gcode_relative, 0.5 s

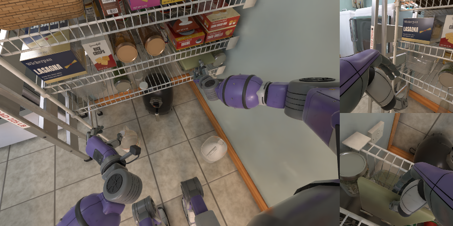R 653 -363 612, 95 -21 22, 22 0 -97, 10, tips 15 34 124, 23 60 124, 6 60 124, -10 42 56. L 421 120 652, 68 -18 -71, -53 -80 -30, 50, tips 15 -14 124, 24 -79 125, 7 -79 126, -10 -40 66. Camera 188 -23 1124, 44 -16 -89, -35 -94 0

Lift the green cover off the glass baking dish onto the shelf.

T1 G91 G1 X-1.9 Y23.2 Z-0.8 A0.0 B0.0 C0.0 S0.0
T2 G91 G1 X0.0 Y0.0 Z0.0 A0.0 B0.0 C0.0 S50.8
